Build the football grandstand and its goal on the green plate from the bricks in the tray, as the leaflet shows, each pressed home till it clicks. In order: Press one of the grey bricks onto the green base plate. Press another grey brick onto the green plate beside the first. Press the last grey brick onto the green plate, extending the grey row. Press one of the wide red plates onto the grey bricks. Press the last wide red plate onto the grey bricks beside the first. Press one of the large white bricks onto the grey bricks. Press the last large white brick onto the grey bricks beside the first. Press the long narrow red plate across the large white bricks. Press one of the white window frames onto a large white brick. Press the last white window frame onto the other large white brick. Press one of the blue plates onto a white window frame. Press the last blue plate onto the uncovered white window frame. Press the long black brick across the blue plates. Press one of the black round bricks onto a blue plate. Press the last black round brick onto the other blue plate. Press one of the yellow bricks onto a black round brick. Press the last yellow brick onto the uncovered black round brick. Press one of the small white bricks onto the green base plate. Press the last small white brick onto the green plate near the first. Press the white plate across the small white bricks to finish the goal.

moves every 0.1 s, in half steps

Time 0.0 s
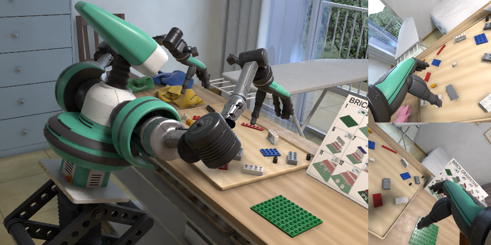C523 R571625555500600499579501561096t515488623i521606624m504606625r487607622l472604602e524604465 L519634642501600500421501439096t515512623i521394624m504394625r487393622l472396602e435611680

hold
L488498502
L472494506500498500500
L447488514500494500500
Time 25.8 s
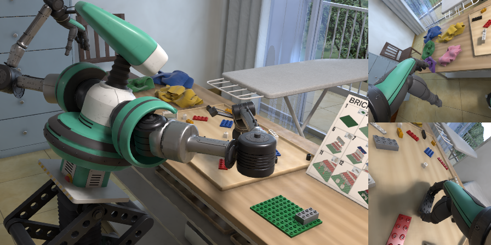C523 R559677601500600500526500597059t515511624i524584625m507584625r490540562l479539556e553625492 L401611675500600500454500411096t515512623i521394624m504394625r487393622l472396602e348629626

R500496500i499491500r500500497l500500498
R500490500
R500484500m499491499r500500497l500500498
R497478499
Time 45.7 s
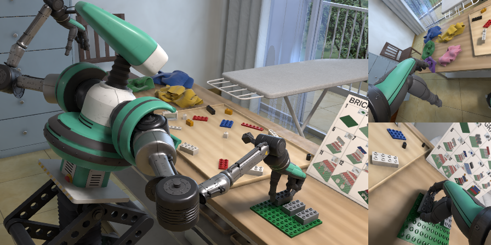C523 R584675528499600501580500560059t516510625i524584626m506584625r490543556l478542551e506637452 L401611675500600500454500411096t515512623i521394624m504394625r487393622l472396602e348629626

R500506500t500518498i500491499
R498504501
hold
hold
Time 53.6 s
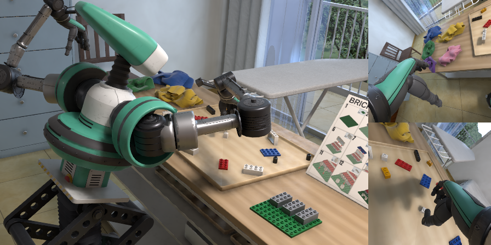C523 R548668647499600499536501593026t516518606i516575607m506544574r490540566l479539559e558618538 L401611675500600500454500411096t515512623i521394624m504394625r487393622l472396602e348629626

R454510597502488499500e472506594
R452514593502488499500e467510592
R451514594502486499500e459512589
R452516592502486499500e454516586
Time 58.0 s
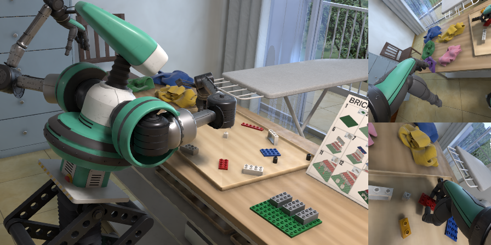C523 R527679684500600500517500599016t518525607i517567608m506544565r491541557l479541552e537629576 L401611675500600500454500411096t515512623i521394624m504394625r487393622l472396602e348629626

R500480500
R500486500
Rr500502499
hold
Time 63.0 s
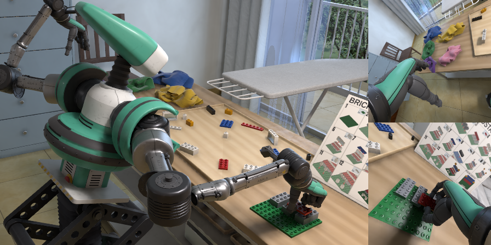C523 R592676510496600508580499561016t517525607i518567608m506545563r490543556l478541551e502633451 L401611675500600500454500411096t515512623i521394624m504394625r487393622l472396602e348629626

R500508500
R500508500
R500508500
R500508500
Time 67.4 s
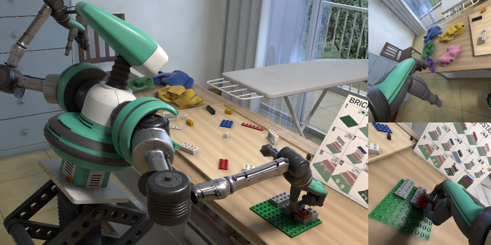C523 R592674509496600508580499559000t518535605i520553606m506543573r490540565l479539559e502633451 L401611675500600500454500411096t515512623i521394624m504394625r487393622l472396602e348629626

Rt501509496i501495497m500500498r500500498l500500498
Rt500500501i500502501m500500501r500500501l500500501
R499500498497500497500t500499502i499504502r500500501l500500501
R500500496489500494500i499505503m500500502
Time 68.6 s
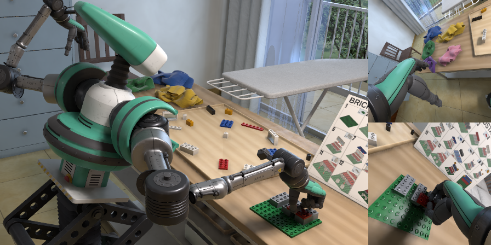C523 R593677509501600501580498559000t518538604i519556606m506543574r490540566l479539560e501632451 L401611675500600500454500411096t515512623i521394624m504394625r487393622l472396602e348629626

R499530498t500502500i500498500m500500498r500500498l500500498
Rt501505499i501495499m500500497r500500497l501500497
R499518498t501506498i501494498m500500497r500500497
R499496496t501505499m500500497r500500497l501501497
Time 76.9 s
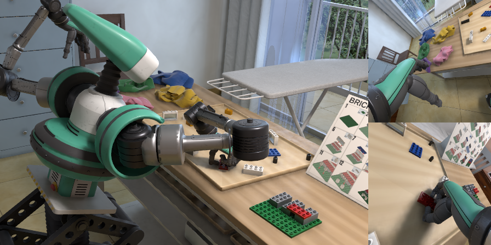C523 R545684582500600500599500489015t517526607i517568608m507543574r490541566l479539559e551621506 L403611664500600500448500414096t515512623i521394624m504394625r487393622l472396602e346629619

Rt499496499i500499499
Rt500498498i501496497m500500498r500500498l500500498
Rt500501498i501494497m500500497r500500497l501500497
Rt501504499m500500497
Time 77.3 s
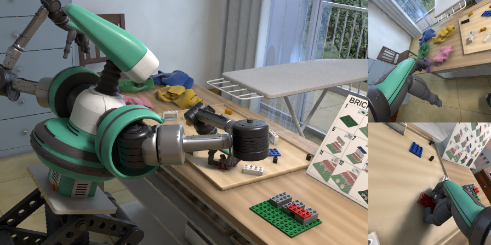C523 R545684582500600500599500489016t516524606i518566607m507543572r490540564l479539557e551622506 L403611664500600500448500414096t515512623i521394624m504394625r487393622l472396602e346629619

Rt501507499i501494499m500500497r500500497l501501497
Ri501493498m500500497r500500497
Rm500500497l500500498
R500496500m500500497r500500497l500500498
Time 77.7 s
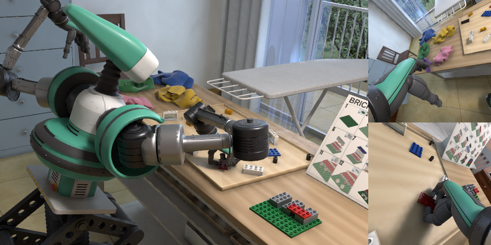C523 R544684582500600500599500489016t517525607i518567607m507544568r490540561l479540554e551621506 L403611664500600500448500414096t515512623i521394624m504394625r487393622l472396602e346629619

R500490500
R500482500m500500497r500501497l500501498
R500476500
R500472500
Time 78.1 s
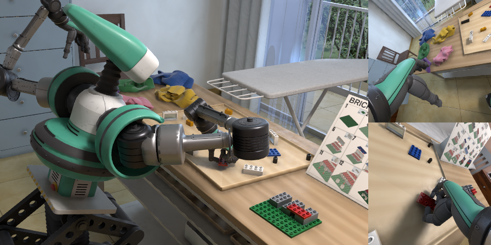C523 R544680582500600500599500489016t517525607i517567607m507544565r490541558l479540552e551620506 L403611664500600500448500414096t515512623i521394624m504394625r487393622l472396602e346629619

R500474500t500506497m500501498r499501499l500501499
R500478500
R500486500
Rr500501499
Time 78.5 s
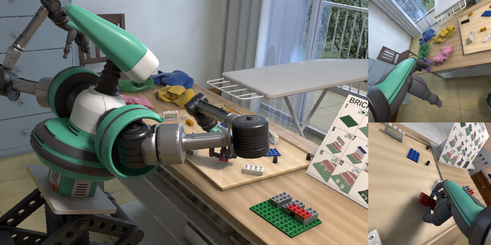C523 R545676582500600500599500489016t517525607i517567608m507545563r490542557l478541551e551619506 L403611664500600500448500414096t515512623i521394624m504394625r487393622l472396602e346629619

hold
hold
R502484495e495474493
R506466489500496500500e491458482
R520448475500490500500e490464452
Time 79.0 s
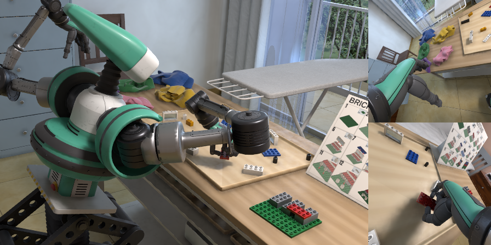C523 R545673581500600500600500490016t517525607i517567608m507545563r490543556l478541551e550614504 L403611664500600500448500415096t515512623i521394624m504394625r487393622l472396602e346629619

R535444458500484500500e489484423
R551448442502478499500e483500395
R562458433503474501500e475512379
R568468427503472501500e463532375
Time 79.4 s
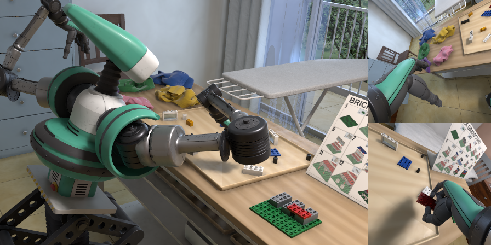C523 R555662570500600501600500505016t517525607i517567608m507545563r490543556l478541551e546613484 L403611664500600500448500414096t515512623i521394624m504394625r487393622l472396602e346629619

R570476426504470500500
R569486422504470499500
R568490420502468499500
R563498418502468499500
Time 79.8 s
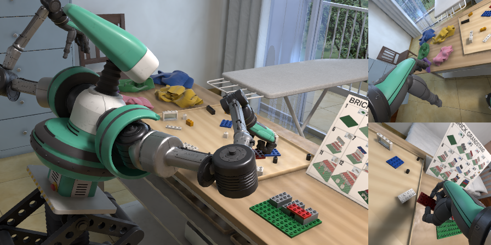C523 R569659554499600503596500527016t517525607i517567608m507545563r490543556l478541551e536622461 L403611664500600500448500414096t515512623i521394624m504394625r487393622l472396602e346629619

R559506415503468501500
R551514410503470501500
R542520409503470501500
R530530411503472501500
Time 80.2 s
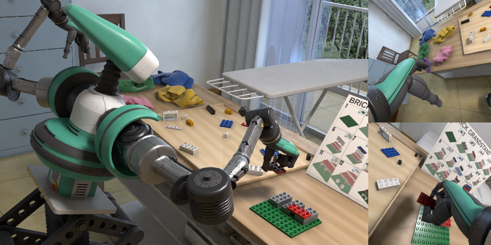C523 R580661536497600505588500547016t517525607i517567608m507545563r490543556l478541551e521629447 L403611664500600500448500415096t515512623i521394624m504394625r487393622l472396602e346629619

R520540419502476499500e438528462
R510546438502482499500e451524474
R506544459502488499500e467516481
R503534480e484506491
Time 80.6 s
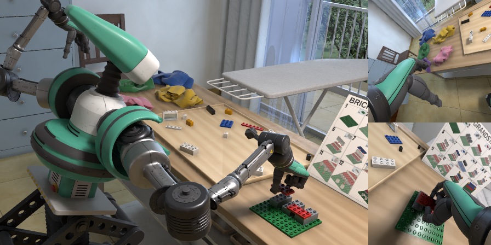C523 R583670522496600506581499559016t517525607i517567608m507545563r490543556l478541551e511634440 L403611664500600500448500414096t515512623i521394624m504394625r487393622l472396602e347630619

R499524492e492502495
R497514499e497502499
R500504500e499500498
R500500500e503500501
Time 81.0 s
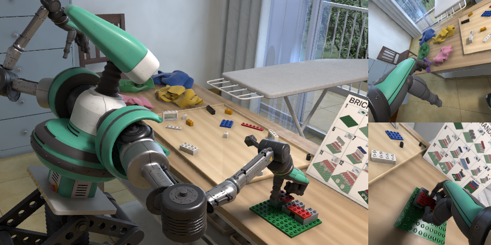C523 R583674521496600506580499560016t517525607i517567608m507545563r490543556l478541551e510634440 L403611664500600500448500414096t515512623i521394624m504394625r487393622l472396602e347630619

Re503500501
hold
R500500500501498502500
R501502502501498504500
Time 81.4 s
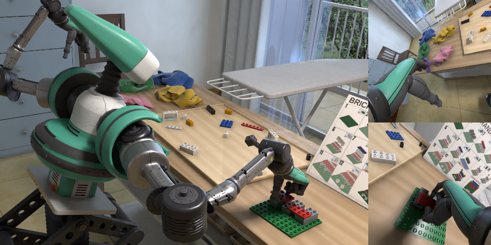C523 R583674521496600506580500560016t517525607i517567608m507545563r490543556l478541551e510634440 L403611664500600500448500414096t515512623i521394624m504394625r487393622l472396602e347630619

R501506502501498504500
R501512502501498504500
R500516500
R500514500
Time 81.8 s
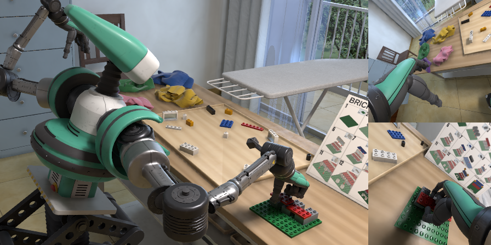C523 R583677521493600507579501561016t517525607i517567608m507545563r490543556l478541551e511634440 L403611664500600500448500414096t515512623i521394624m504394625r487393622l472396602e347630619

R500510500
R500506500
R500506500
hold
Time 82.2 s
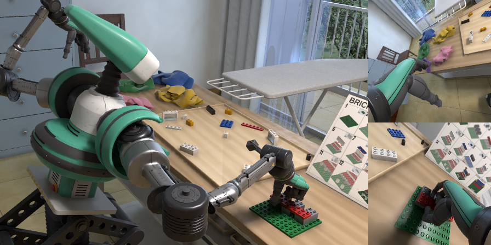C523 R583678521494600507579501561016t517525607i517567608m507545563r490543556l478541551e510634440 L403611664500600500448500414096t515512623i521394624m504394625r487393622l472396602e347630619

hold
Rt500504498i501494498
Rt500501499i500498499
Rt500499500i500501500
Rt500498500
Rt500497500i500502500
Rt500497500i500503500
Rt499497500i499504500
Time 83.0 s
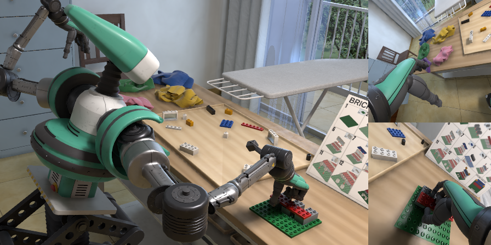C523 R583678521493600507579501561021t517522607i517570608m507545563r490543556l478541551e510634440 L403611664500600500448500414096t515512623i521394624m504394625r487393622l472396602e347630619

Rm500499503r500499502l500499502
Rm500500506r500499504l500499504
R500498500m500500506l500499503
R500496500m500500506r500499506l501499505
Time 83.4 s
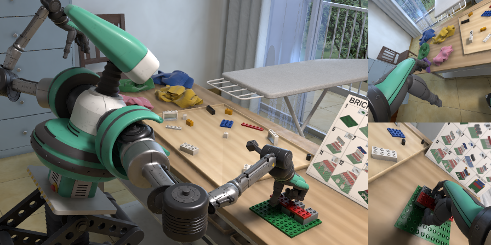C523 R583678521493600507579501561023t516520607i517573608m507544569r490541560l478540555e510634440 L403611664500600500448500414096t515512623i521394624m504394625r487393622l472396602e347630619

R500490500t500501500m500499505
R498486501m500499504r500499505l501499504
R498484501r500500502l500500502
R500484500l500500501
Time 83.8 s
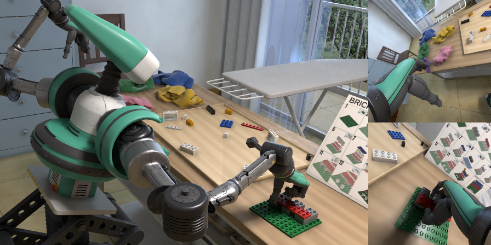C523 R583675521494600507579501561022t516521607i517573608m507543574r490540565l479539559e510634440 L403611664500600500448500414096t515512623i521394624m504394625r487393622l472396602e347630619

R500488500r500500501
hold
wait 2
Rt501506500i501494500
Rt501511500i501489500
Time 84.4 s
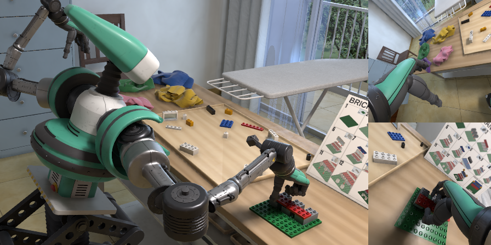C523 R583674521493600507579501561020t517522607i517571608m507543574r490540566l479539559e511634440 L403611664500600500448500414096t515512623i521394624m504394625r487393622l472396602e347630619

Rt501511500i502488500
hold
Rt500504500i501495500
Rt500504500i500497500
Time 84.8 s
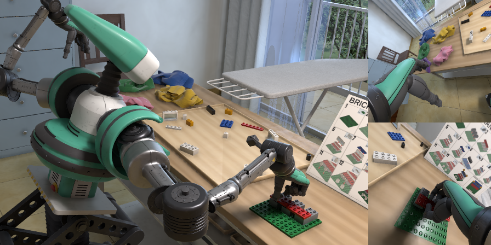C523 R583674521493600507579501561003t518534607i519559608m507543574r490540566l479539559e511634440 L403611664500600500448500414096t515512623i521394624m504394625r487393622l472396602e347630619

Rt500496499i500497499
Rt500503496i501491496m500501498r500500498l500500498
Rt500501500i500499500m500501501r500500499l501500500
Rr500500501l500500501
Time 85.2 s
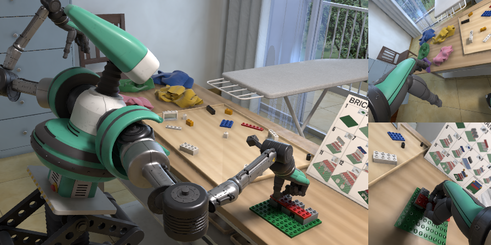C523 R583674521493600507579501561000t518536605i519553606m507544573r490540565l479539558e511634440 L403611664500600500448500414096t515512623i521394624m504394625r487393622l472396602e347630619

Rt500499501i499502501r500500501
Rt501505497i501494497m500500498r500500498l500500499
R499500503496500495500t500501500i500501500m499500500r500500499l501500500
R496500506489502489500r500500501
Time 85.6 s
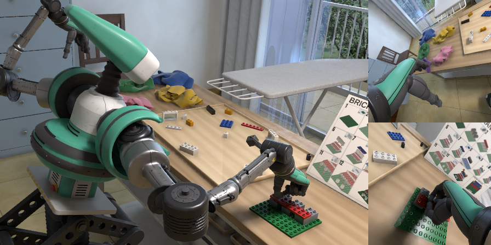C523 R583674522495600506579501561000t518538605i519553606m507544573r490540565l479539559e511634440 L403611664500600500448500414096t515512623i521394624m504394625r487393622l472396602e347630619

R494504507489502487500m500500501l500500501
R495510504493502492500r500500501
R498514501
R500514500i500501501
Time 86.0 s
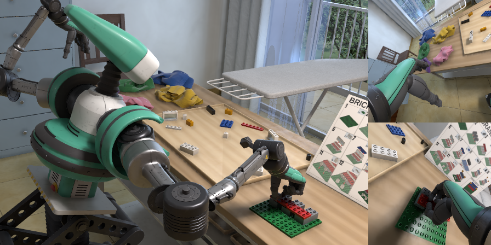C523 R582676522501600500580499560000t518537606i519556607m506544574r490540566l479539560e511633440 L403611664500600500448500414096t515512623i521394624m504394625r487393622l472396602e347630619

R500518500
R499522498t500500501
R499526498t500499501
R499530498t500502500i500498500m500500499r500500499l500500499
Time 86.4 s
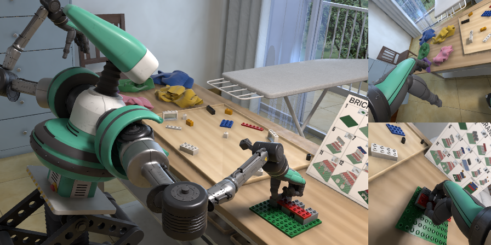C523 R583677522502600501580498560000t517537605i519556606m507544574r490540566l478539560e510633440 L403611664500600500448500415096t515512623i521394624m504394625r487393622l472396602e347630619

R499530498t501505498i500496499m500500497r500500497l501500497
R499530498t501508497i501494498
R497516499t502507498i501493499m500500497r500500497l501501497
R494494496m500500497r500500497l501500497
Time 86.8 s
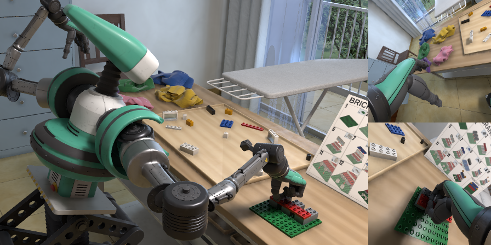C523 R583677523502600501580498560000t518542602i520554603m507544571r490540563l479539557e511633440 L403611664500600500448500414096t515512623i521394624m504394625r487393622l472396602e347630619

R494484496t501503500i501496501m500500497r500500497l500500498
R499486498t500495503i499505504m500499504r500501503l500500503
Ri499505503
Rt499496502l500500503
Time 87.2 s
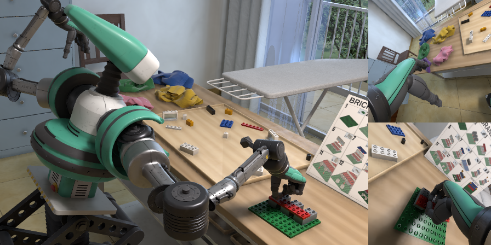C523 R582675522501600500580499560000t518538606i519556608m507543573r490541564l479540558e511633440 L403611664500600500448500414096t515512623i521394624m504394625r487393622l472396602e347630619

Rr500500502l500500502
hold
R500498500t500496500i499504500
R500494500t500491501i498509500
R500488500t499487500i498514499
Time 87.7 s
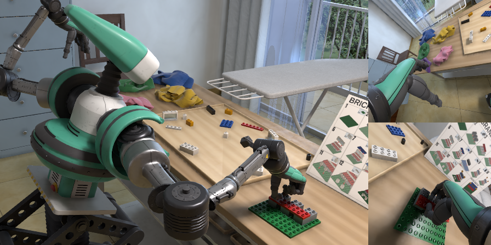C523 R582675522500600500580499560004t517533607i518561608m507543574r490541566l479539560e511633440 L403611664500600500448500414096t515512623i521394624m504394625r487393622l472396602e347630619

R499480503t499486500i498514499
R497470508
R494460524500498500500t499494500
R489454545t500498500
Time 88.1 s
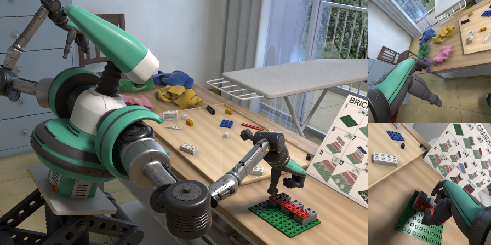C523 R582669524501600500580499560025t516519607i516575607m507543574r490541566l479540560e513632441 L403611664500600500448500414096t515512623i521394624m504394625r487393622l472396602e347630619

R482456569500496500500t500499500
R471462586500494500500
R461470594500494500500
R453476595498494501500
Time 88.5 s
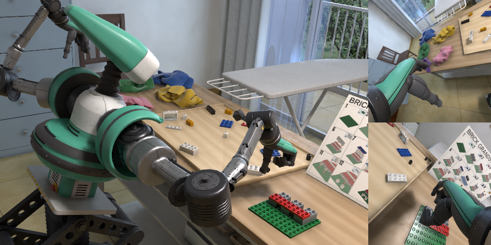C523 R576661541501600500578499563026t516518607i516575607m507543574r490541566l479540560e524629448 L403611664500600500448500414096t515512623i521394624m504394625r487393622l472396602e347630619

R447482591500492500500
R440488589500492500500
R434492585500494500500e550476558
R431494582500494500500e545470562
